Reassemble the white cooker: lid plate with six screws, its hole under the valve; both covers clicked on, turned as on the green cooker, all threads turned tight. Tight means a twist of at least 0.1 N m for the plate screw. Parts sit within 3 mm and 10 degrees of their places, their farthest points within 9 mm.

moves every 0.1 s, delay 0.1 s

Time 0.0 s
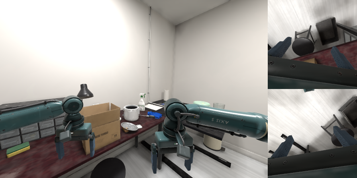C507 R529577321500600500400500493110e599534298 L439577334501600499400501492110e384532283 E495507

hold
R500498500 L500498500
R500493500e500493500 L500493500e500493500
R500486500e500485500 L500486500e500485500
R500480500e500480500 L500480500e500480500
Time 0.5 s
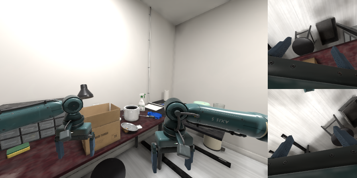C507 R529577321499600500400500493110e599535298 L439576334501600499400501492110e384533283 E495507

R500475500e499478500 L500475500e501478500
R500475500e499478500 L500475500e501479500
R500480500e500481500 L500480500e500481500
R500482500e500481500 L500482500e500481500
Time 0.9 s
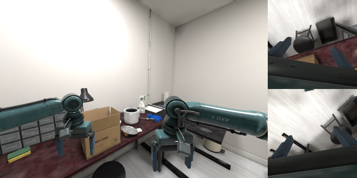C507 R529575321499600500400499493110e599534298 L438575334501600499400501492110e385533283 E495507

R500482500e500481500 L500482500e500481500
R500480500e500480500 L500480500e500480500
R500480500e500481500 L500480500e500480500
R500482500e500482500 L500482500e500482500
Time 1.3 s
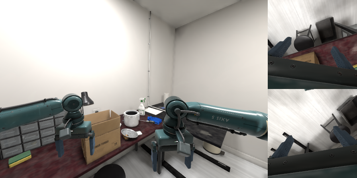C507 R529575321499600500400499493110e599534298 L438575334501600499400501492110e385533283 E495507

R500483500e500483500 L500483500e500483500
R500484500e500483500 L500484500e500483500
R500483500e500482500 L500483500e500483500
R500483500e500482500 L500483500e500482500
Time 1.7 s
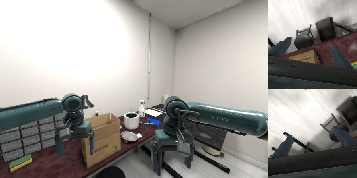C507 R529575321500600500400500493110e599534298 L438575334501600499400501492110e385532283 E495507

R500484500e500483500 L500485500e499483500
R500490500e501487501 L500490500e499486500
hold
hold
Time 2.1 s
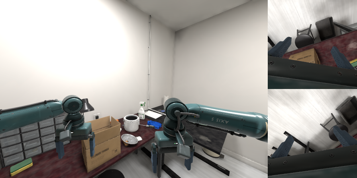C507 R529577321500600500400500493110e599534298 L439577334501600499400501492110e384533283 E495507

hold
hold
hold
hold
B501499501
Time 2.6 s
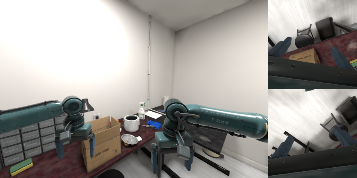C507 R529577321500600500400500493110e599534298 L438577334501600499400501492110e384532283 E495507

B503497502
B504494503
B506492505
B507491506
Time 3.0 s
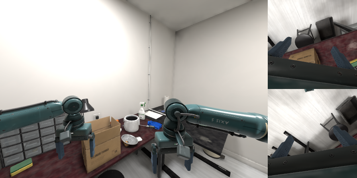C507 R529577321500600500400500493110e600534298 L439577334501600499400501492110e385532283 E495507

B509489507
B511487508
B512485510
B513483511
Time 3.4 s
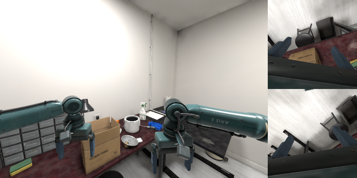C507 R529577321500600500400500493110e600534298 L439577334501600499400501492110e385532283 E495507

B515482512
B516480513
B518479514
B519477515
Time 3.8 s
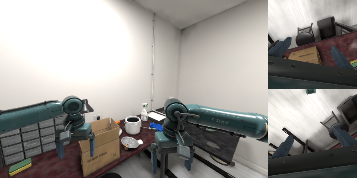C507 R529577321500600500400500493110e599534298 L439577334501600499400501492110e384532283 E495507

B520475515
B521473517
B522473518
B524471519
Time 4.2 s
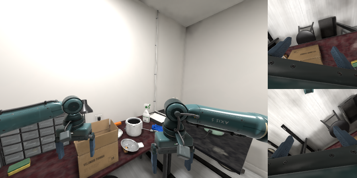C507 R529577321500600500400500493110e599534298 L438577334501600499400501492110e384532283 E495507

B525470519
B526468520
B527467521
B528466522
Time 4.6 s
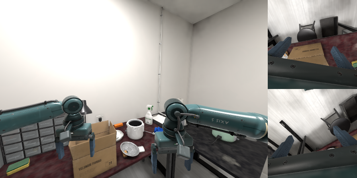C507 R529577321500600500400500493110e599534298 L438577334501600499400501492110e384532283 E495507

B529465523
B530464523
B530464524
B531464524
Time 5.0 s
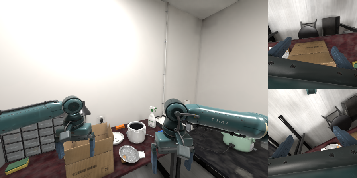C507 R529577321500600500400500493110e599534298 L438577334501600499400501492110e384532283 E495507

B532462525
B531462525
B532461525
B533461525
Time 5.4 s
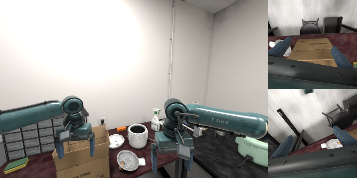C507 R529577321500600500400500493110e599534298 L438577334501600499400501492110e384532283 E495507

B533460526
B533460526
B533460526
B533461525
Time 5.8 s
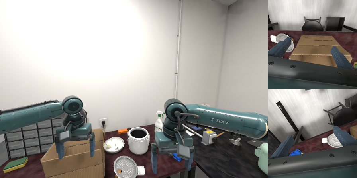C507 R529577321500600500400500493110e599534298 L439577334501600499400501492110e384532283 E495507

B533460526
B533460526
B533461526
B532461525
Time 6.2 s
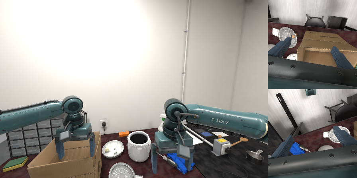C507 R529577321500600500400500493110e599534298 L438577334501600499400501492110e384532283 E495507

B532461525
B531462525
B531463524
B531464524
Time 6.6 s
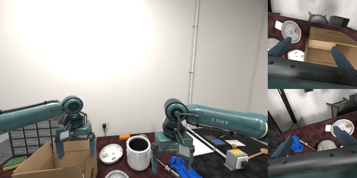C507 R529577321499600500400499493110e599534298 L438577334501600499400501492110e384532283 E495507

B530464523
B529465523
B528465522
B527467521
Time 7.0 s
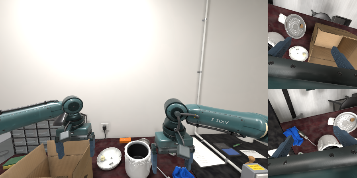C507 R529577321500600500400500493110e599534298 L438577334501600499400501492110e384532283 E495507

B527468521
B526469520
B524470519
B523472518
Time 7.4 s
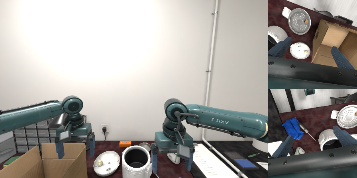C507 R529577321500600500400500493110e599534298 L438577334501600499400501492110e384532283 E495507

B522473518
B521474517
B519476515
B518478514
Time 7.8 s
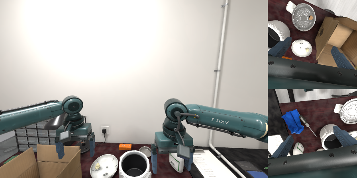C507 R529577321500600500400500493110e599534298 L438577334501600499400501492110e384532283 E495507

B517480514
B515481512
B514483511
B513485510
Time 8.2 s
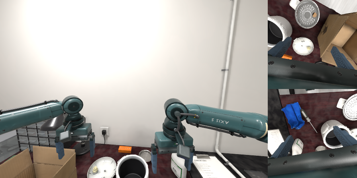C507 R529577321500600500400500493110e599534298 L439577334501600499400501492110e384532283 E495507

B511487509
B509488507
B507490506
B506492505
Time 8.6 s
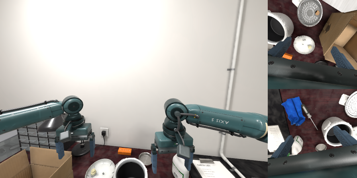C507 R529577321500600500400500493110e599534298 L439577334501600499400501492110e384532283 E495507

B505494504
B504496503
hold
hold
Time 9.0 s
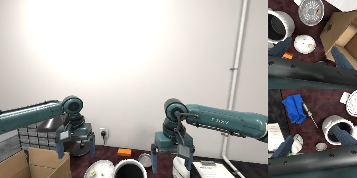C507 R529577321499600500400499493110e599534298 L438577334501600499400501492110e384532283 E495507

hold
E493502
E474506
E445513
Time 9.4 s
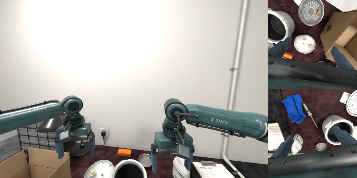C507 R529577321500600500400500493110e599534298 L438577333501600499400501491110e384532282 E495507

E412520
E383527
E362533
E351535
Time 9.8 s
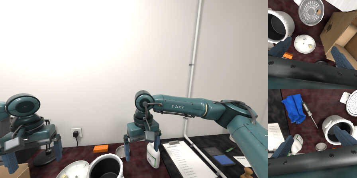C512 R498576327499600500408500462110e572532327 L408575310501600500408501461110e373531245 E477512

E349536
E359533
E378529
E405522
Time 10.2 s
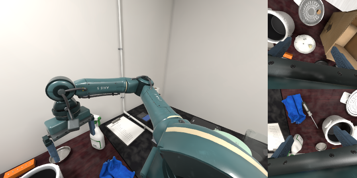C520 R439572309500600500449500414110e498529354 L377572242501600500450501413110e388528169 E440520

E440514
hold
hold
hold
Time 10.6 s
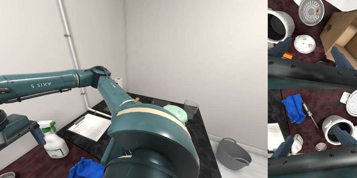C525 R416571287500600500480500402110e457528348 L379571203501600500481501402110e413526137 E421525

hold
hold
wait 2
E509503
E531509
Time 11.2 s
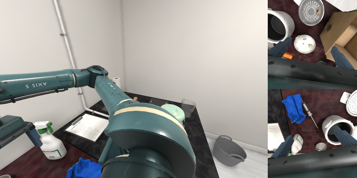C525 R416571286500600500481500402110e456527348 L379571202501600500482501402110e414526137 E420525

E562518
E594527
E622535
E642541
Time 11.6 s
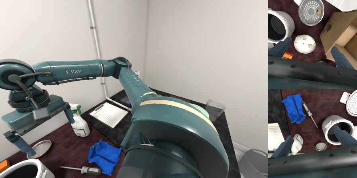C530 R434569306500600500454500411110e490526355 L376569236501600500456501410110e392524163 E436530

E653544
E653544
E643541
E623536
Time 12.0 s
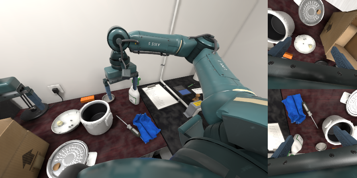C540 R493566330499600500410500457110e566522335 L404565308501600500410501456110e372521241 E473540

E595528
E561518
hold
hold
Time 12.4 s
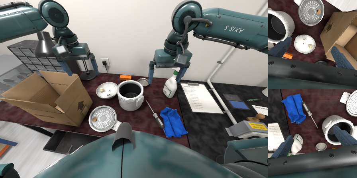C547 R531564325500600500400500495110e601520300 L440563339501600499400501494110e385519290 E496547

hold
hold
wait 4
L500501502501501499500
L501501506503501498500
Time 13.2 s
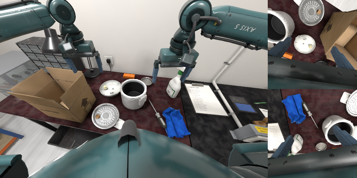C547 R533563324500600500400500498110e602520298 L443563341501600499400501497110e387519293 E498547

L502501509506502497500
L503502513508503496500
L503502516509504495500
L503501519512505494500
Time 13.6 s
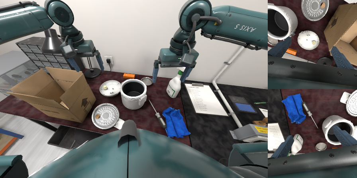C547 R533563324500600500400500498110e602520298 L444564346506599508400506501110e386520292 E498547

L503499522514507494500e492504493
L503497525516508494500e492502492
L503494527519508494500e491503491
L503490529522509494500
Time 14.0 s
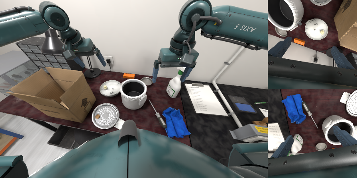C547 R533563324499600500400500498110e602520298 L446563356517594529402514513110e383522289 E498547

L503486529524511495500
L502483529525512496500
L501478528527512497500
L500473525530513498500e488506485
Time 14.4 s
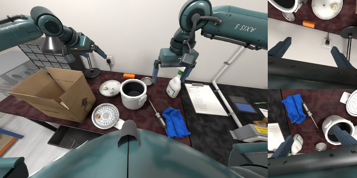C547 R533563324499600500400499498110e602520298 L447557368531577556407513534110e378526285 E498547

L500467520533513499500
L500463515534514501500
L500459509535514504500
L500457502537514505500
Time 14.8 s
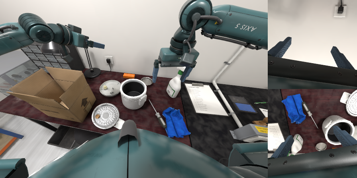C547 R533563324499600500400499498110e602520298 L447542377545543578416491554110e373529279 E498547

L499455494538513507500
L499453485541513509500
L499453477542513512500
L499454469544512514500
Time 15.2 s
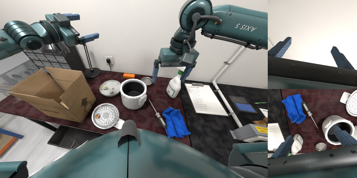C547 R533563324499600500400499498110e602520298 L447522373559500581431449551110e368533271 E498547

L499456460546511517500
L499463453547510520500
L499470447549509524500e492505478
L500482444549508527500e493506478
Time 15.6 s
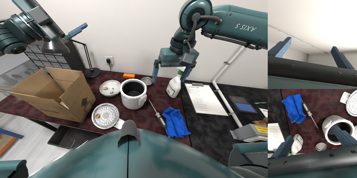C547 R533563324499600500400499498110e602520298 L445504354575468558456410508110e364533262 E498547

L500496446547507529500
L498508450544507531500
L495518456540507531500
L492526462535507531500
